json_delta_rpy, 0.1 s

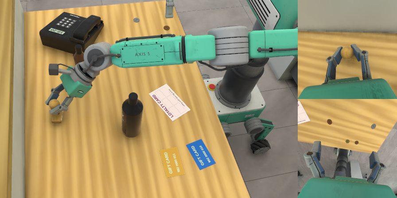R 473 31 181, 0 0 -100, 0 -100 0, 116. L 859 296 57, 71 21 -67, 29 -96 0, 23. Camera 740 818 840, -18 -53 -83, -98 20 8

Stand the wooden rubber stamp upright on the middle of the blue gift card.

{"left": {"position": {"x": 0.2, "y": -0.6, "z": 4.6}, "grip": 0.00}}
